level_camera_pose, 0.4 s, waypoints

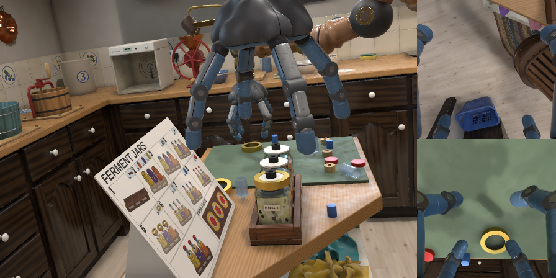R 99 382 1414, 0 100 -2, -56 2 83, 101, tips 0 -60 179, 60 0 179, 0 60 179, -61 0 179. L 66 146 577, 0 100 0, -24 0 97, 195, tips 0 110 179, 110 0 179, 0 -110 179, -110 0 179. Base. Camera 491, -4 26 96, 99 14 0
R525596604500600498444502583101t500500500i500500500m500500500r500500500 L516537394500600500476500597195t500500500i500500500m500500500r500500500 B500500500

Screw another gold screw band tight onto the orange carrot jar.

R524607630500600500423500564101t500501500
